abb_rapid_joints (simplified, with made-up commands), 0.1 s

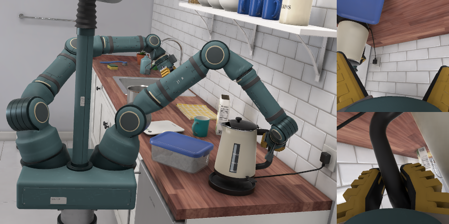R joints 111 20 0 97 65 73 -124, 38 -709 1088, 77 -20 -61, 34 93 14, 23. L joints -29 68 53 58 -25 65 -53, 407 -390 1228, -32 -57 -76, 86 -51 3, 87. Torso joints 164. Camera -1371 -18 1624, 94 -19 -28, -17 -98 10
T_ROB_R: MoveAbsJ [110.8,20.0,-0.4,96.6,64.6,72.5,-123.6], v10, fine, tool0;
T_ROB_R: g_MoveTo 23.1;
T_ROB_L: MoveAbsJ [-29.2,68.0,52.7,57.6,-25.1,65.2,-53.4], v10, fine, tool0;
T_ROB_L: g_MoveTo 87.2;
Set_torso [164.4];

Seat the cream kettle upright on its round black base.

T_ROB_R: MoveAbsJ [110.8,20.1,-0.8,95.4,63.2,74.5,-120.2], v50, fine, tool0;
T_ROB_R: g_MoveTo 1.3;
T_ROB_L: MoveAbsJ [-29.0,67.9,52.8,57.9,-25.1,65.1,-53.4], v20, fine, tool0;
